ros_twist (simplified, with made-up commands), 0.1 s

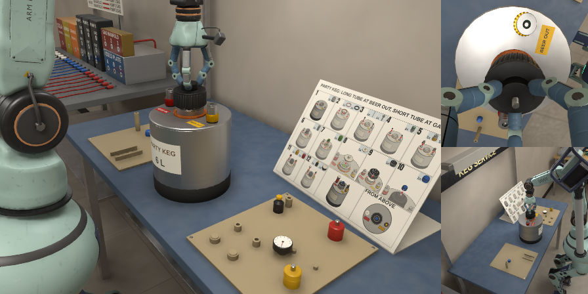R 355 48 287, -1 -1 -100, -98 17 1, 35, tips 0 -24 146, 22 13 146, -23 14 146. Base. Camera -136 -755 556, 53 73 -43, 81 -59 1

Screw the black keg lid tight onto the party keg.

twist: {linear: {x: 0.000, y: 0.000, z: -0.038}, angular: {x: 0.00, y: 0.00, z: 0.00}}
gripper: {position: 0.021}
thumb: {thumb_x: 0.000, thumb_y: 0.000, thumb_z: 0.000}
index: {index_x: 0.000, index_y: 0.000, index_z: 0.000}
middle: {middle_x: 0.000, middle_y: 0.000, middle_z: 0.000}
cmd_vel: {linear: {x: 0.000, y: 0.000}, angular: {z: 0.00}}
